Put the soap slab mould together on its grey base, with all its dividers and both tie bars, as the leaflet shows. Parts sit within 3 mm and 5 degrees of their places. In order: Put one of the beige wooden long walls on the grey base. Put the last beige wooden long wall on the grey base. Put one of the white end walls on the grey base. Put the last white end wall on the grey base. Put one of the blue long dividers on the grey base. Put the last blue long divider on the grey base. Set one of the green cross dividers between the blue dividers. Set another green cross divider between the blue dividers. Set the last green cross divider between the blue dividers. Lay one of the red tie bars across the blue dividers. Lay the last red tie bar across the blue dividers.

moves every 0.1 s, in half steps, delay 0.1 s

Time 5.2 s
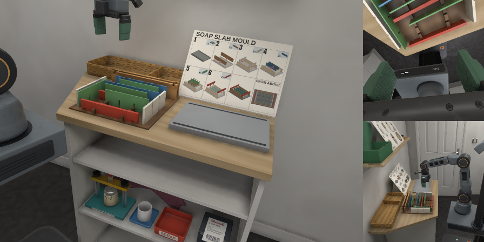C527 R447541460500600500585500447094e399472394

hold
B498500496
B491500484
B482500468
R501498496 B475501453
B468502441
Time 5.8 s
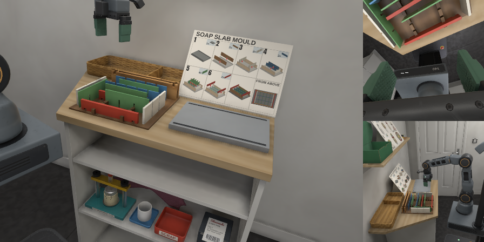C527 R450541452500600500582500442094e398472390

R501500498 B464502435
B461502431
B460503429
B461503430
B464502438
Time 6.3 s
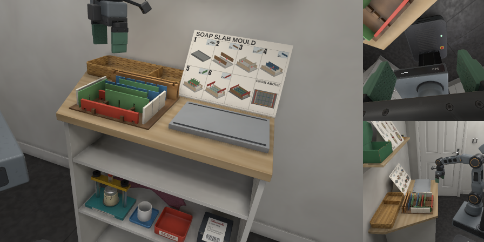C527 R456541417499600500564500423094e390472371

B470502449
B477501459
B485501475
B493500490
R499500504 B500500495
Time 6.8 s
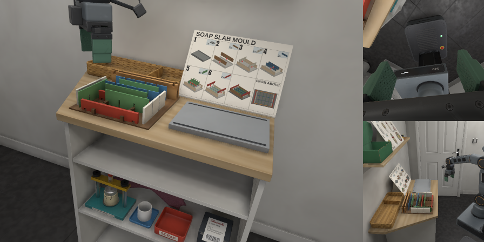C527 R454541396500600500552500414094e380472359

B503500490
B504500481
R500500497 B506500472
B508500465
B510500458
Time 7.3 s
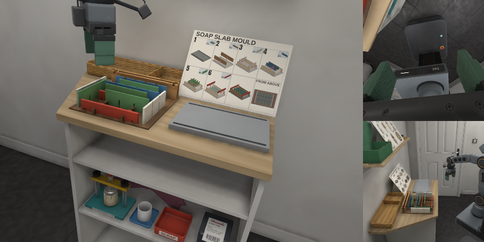C527 R458541391500600500546500411094e382472358

R501500498 B511500451
B512500445
B513500440
B515499435
B516499429
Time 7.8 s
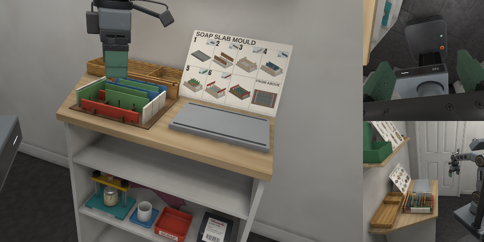C527 R471541373500600500528500404094e389472357

R501500498 B517499425
B517499421
B518499418
B519499415
B519499415
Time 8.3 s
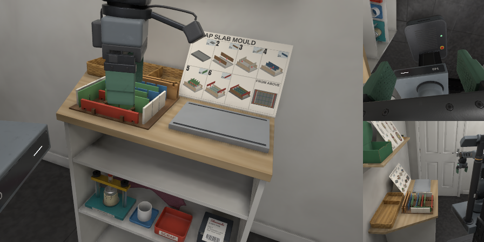C527 R482541344500600500500500400094e399472351

B519498413
B519498413
B519498416
B519498417
B519498419
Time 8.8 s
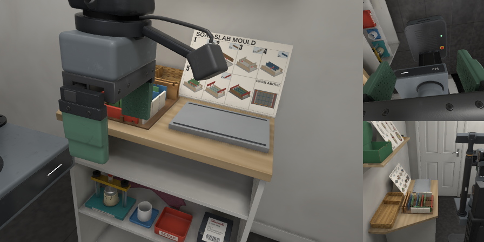C527 R485541310500600500469500405094e408472342

B518499423
B517499425
B515499431
B514499435
B513499441
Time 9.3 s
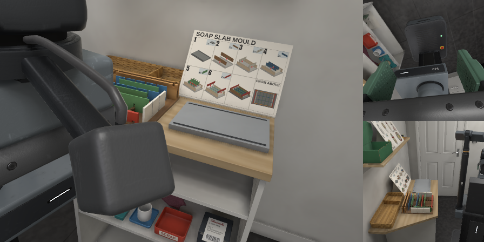C527 R478541280500600501444500417094e414472332

B513499446
B511499454
R502500501 B509499460
B507499468
B506499475
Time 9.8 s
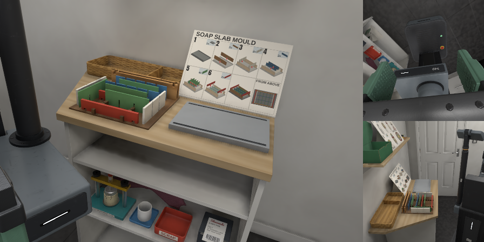C527 R470541262500600501430500429094e415472325

B504499482
R502500501 B502499490
hold
hold
hold
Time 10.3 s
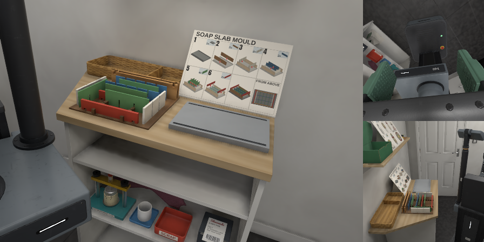C527 R467541258500600500427500432094e416472322

B500500500
B500500502
B501500506
B502500512
B504500519
B505500525
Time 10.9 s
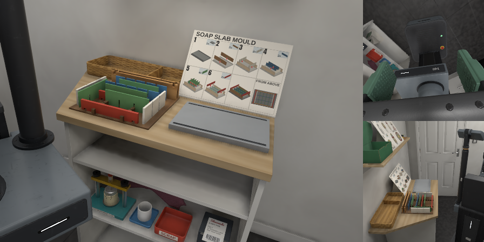C527 R469541259500600500428500431094e416472322

B505500530
R502500501 B506500534
B507500538
B508500544
B509500550
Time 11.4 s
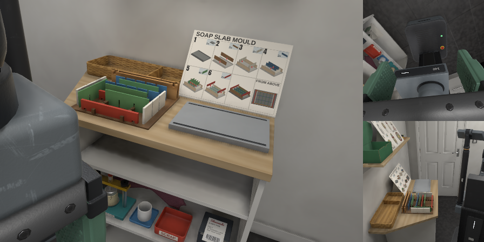C527 R481541266500600500437500422094e421472322

B510501554
B511501558
B512501562
B512501565
B513501569
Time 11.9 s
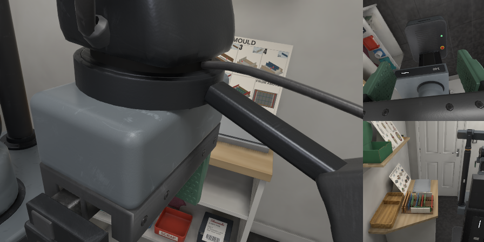C527 R500541281500600500455500411094e428472323

B514501572
R502500501 B514501576
B515501580
B515501582
R500500500 B515501583
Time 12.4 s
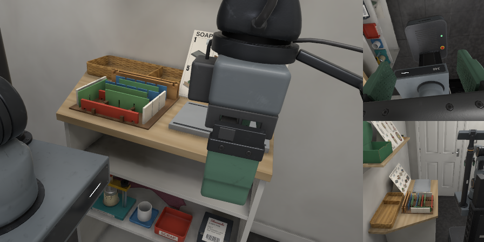C527 R518541306500600500481500402094e437472327

B516501585
B517502588
B516502588
B516502589
B516502588
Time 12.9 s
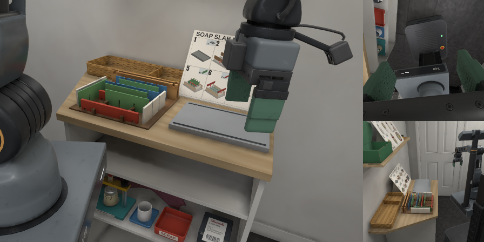C527 R530541340500600500513500401094e447472334

B517502588
B516502587
B516502586
B516502585
B516502582
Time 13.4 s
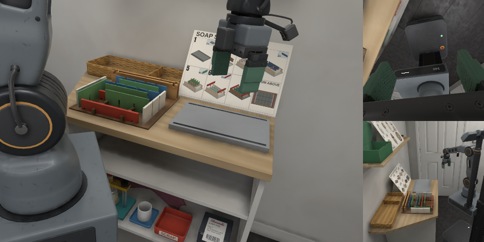C527 R530541377500600500544500410094e453472345

B515502581
B515502579
B515502577
B514502574
B513501569
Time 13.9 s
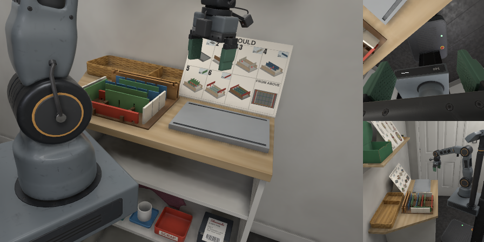C527 R521541407500600500567500426094e456472356

B512501566
B512501564
B511501561
B510501556
B509501553
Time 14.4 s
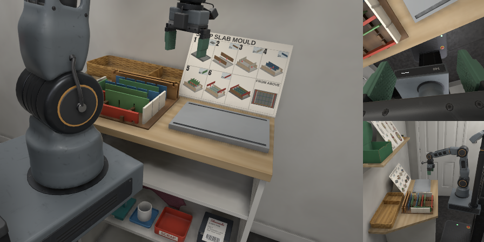C527 R506541430500600500583500445094e456472365

B509501549
B508501544
B507501538
R501500498 B506501533
B505501529
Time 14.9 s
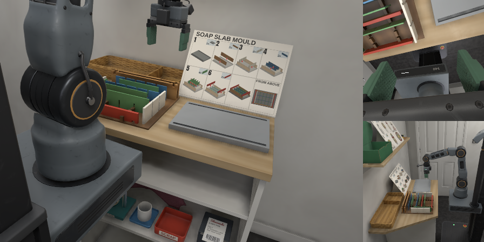C527 R491541445500600500592500461094e454472371

B504501523
B503501518
R503500500 B502501513
B501501507
hold
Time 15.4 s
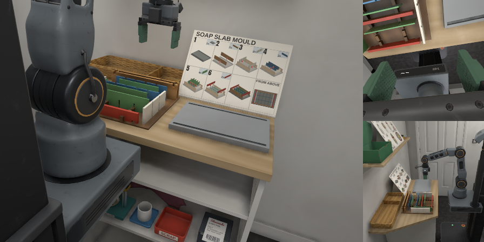C527 R486541450500600500595500468094e453472374

hold
R496504512500490500460 B500500500
R492510529500478500460
R485520551500460500460
R479528566500446500500
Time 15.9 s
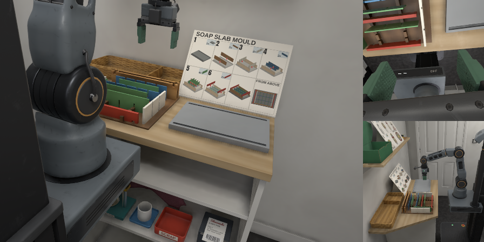C527 R485542453500600500597500475094e454473377

R478534575500440500460
R476536577500438500460
R476536577502438501460
R475540578502438501460
R477542580502438501462
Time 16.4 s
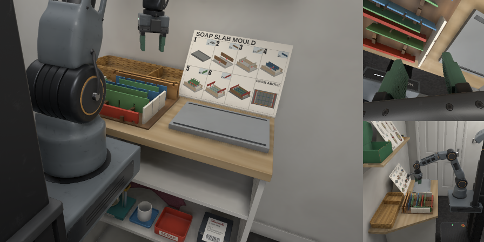C527 R478552475500600499594501535049e457478394

R478542578502438501500
R476544577502436501500
R476546577501436498500
R478548575501440498500
R480546572502444501500
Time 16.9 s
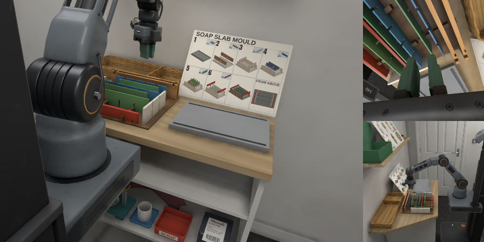C527 R472564496500600499559501581016e458489414

R484538555502454501500
R490526535502470501500
R494510518503486500500
R498502506501496498500
R500500500
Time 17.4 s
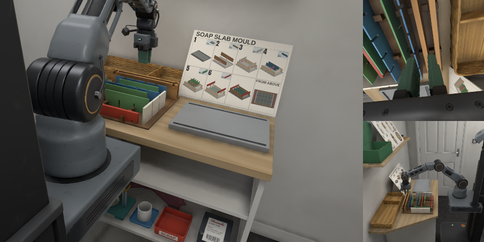C527 R469571507500600499532500595016e458500425

hold
R500502500
R500514500
R500530500
R501550498502500501500
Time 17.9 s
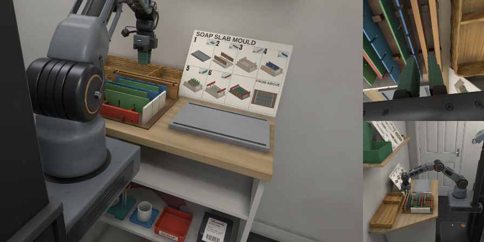C527 R469573506501600499532501595016e457501425

R501562498
R500564500
R498560499
R498544499
R500530500
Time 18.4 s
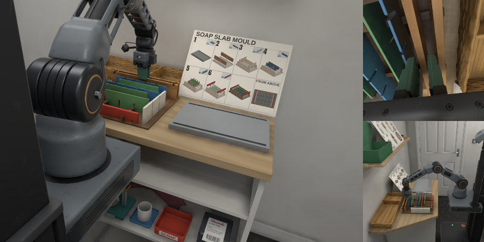C527 R469588506500600500532500595016e458505429

R502514501
hold
hold
R500500500500500500484
hold
hold
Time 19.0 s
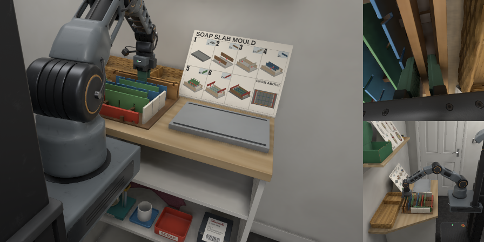C527 R469592506500600500532500595016e458506430

hold
hold
hold
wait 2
R500480500
R500456500
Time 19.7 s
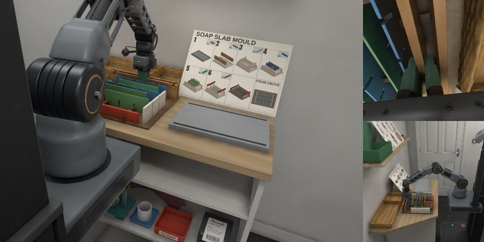C527 R469592506500600500532500595010e458506430

R498418499
R500394497500502500500
R509386487499514502500
R522398476499528502500
R536438464496546502500
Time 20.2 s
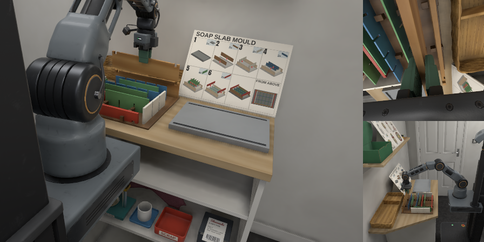C527 R470568504500600500539500592010e458499424

R547478455496558502500
R554498453498562503500
R556498454498562503500
R553498457498562503500
R555500458498564503500
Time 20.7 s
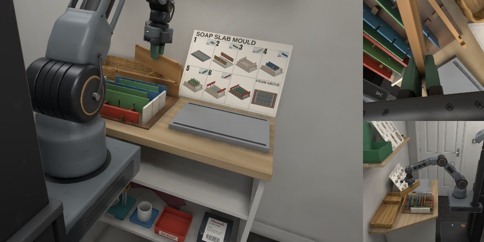C527 R483562492496600499581504559010e462491415

R557500459499564504500
R554500463500562503500
R555500466500562503500
R553498467500562503500
R557500469500562503500
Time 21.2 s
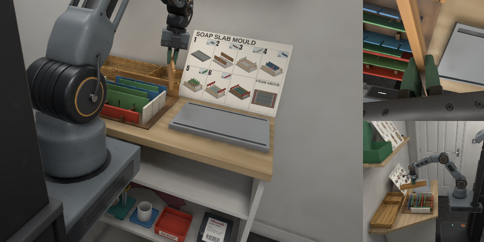C527 R498563482493600502600507503010e468487408

R560500472500564503500
R560500475502562504500
R560498475502562504500
R561498477503562502500
R561498480503564502500
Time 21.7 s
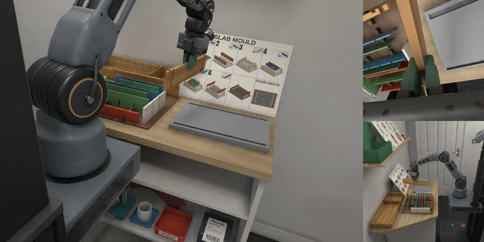C527 R514563475492599508584511446010e473486404

R562500483502562501500
R565500485502562501500
R567500487504562501500
R568498488506564499500
R566498491503562500500
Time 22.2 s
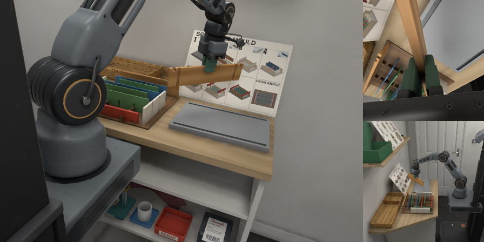C527 R529563471496599513544514411010e480488402

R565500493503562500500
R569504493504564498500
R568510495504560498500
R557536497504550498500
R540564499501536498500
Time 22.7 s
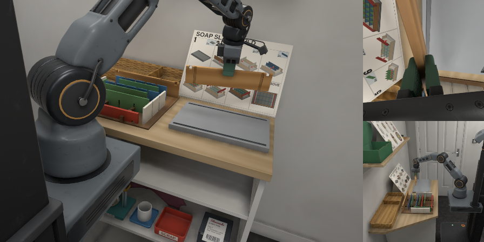C527 R549565469507598516483517403010e487493403

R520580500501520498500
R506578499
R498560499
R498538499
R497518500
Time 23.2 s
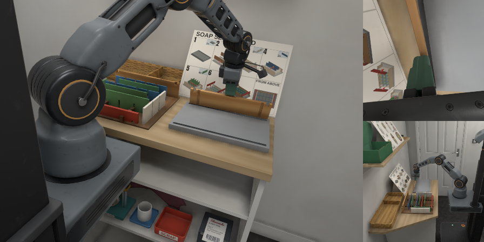C527 R553583469510598516471518406000e492500407

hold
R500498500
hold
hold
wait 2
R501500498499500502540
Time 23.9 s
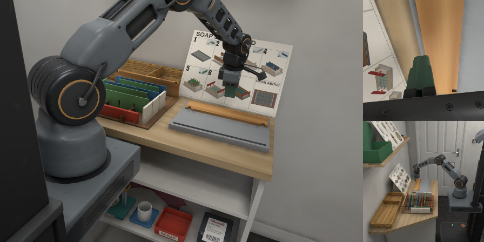C527 R553584469510598516471518406000e493500407

R500502497499500502540
R499504494496500502540
R496506492492502504540
R495508489491502506540
R497508488490500507540
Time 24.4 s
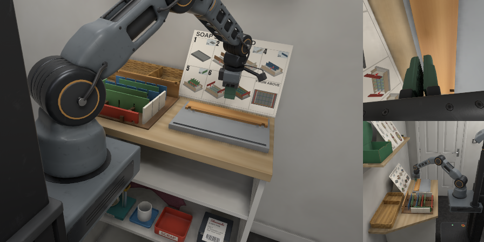C527 R552585468507599512470513405010e493501408

R498508486490500507540
R498510486488502506540
R498508486489502505540
R498506489492500504537
R497504493495500504500
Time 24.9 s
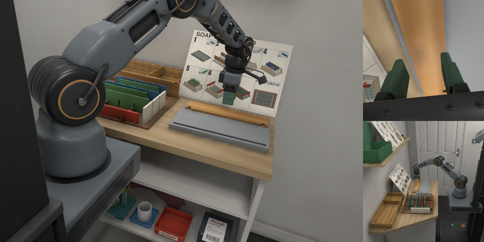C527 R552587464502600502469503405055e495504409

R500504497498500503500
R500502500499500502500
hold
hold
R498510499
R498520499
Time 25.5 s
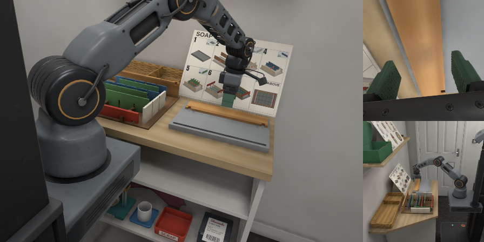C527 R552588463500600500469500405078e496505410

R498530499
R500532500
R500530500
R500524500
R498514499
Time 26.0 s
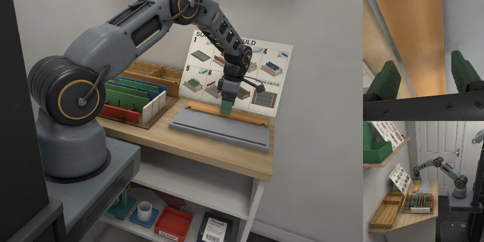C527 R551595463500600500469500405078e497508411

hold
R500500500
hold
hold
R500504500
R500508500
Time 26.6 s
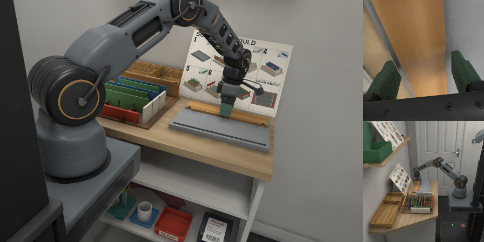C527 R551597463500600500469500405078e497508411

R502512501
R502512501
R500512500
R500508500
R500506500
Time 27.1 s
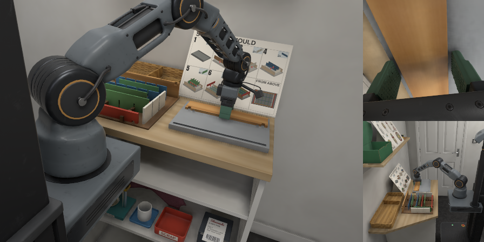C527 R552600463500600500469500405078e498510412

hold
hold
R500500500500500500460
R500500500500500500460
R500500500500500500460
R500500500500500500460
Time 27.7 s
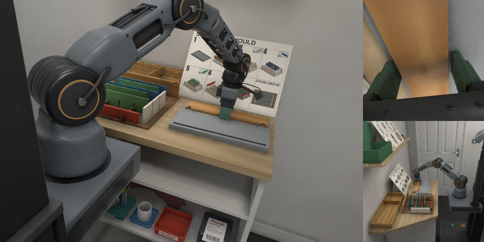C527 R552600463500600500469500405073e498510412

R500500500500500500490
R500500500500500500490
R500500500500500500490
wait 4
R500484500
R500468497
R497452488
